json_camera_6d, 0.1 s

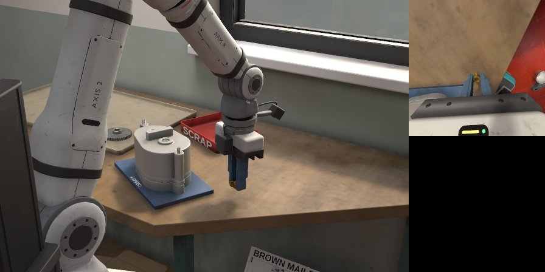R 69 96 1110, 0 92 40, 50 35 -79, 16. Camera 573, 0 -92 -40
{"arm": {"position": [0.069, 0.096, 1.110], "rotation": [0.865, -0.199, 0.460, 0.501, 0.348, -0.792], "gripper": 0.016}}

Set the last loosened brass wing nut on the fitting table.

{"arm": {"position": [0.073, 0.115, 1.118], "rotation": [0.865, -0.203, 0.458, 0.501, 0.347, -0.792], "gripper": 0.000}}
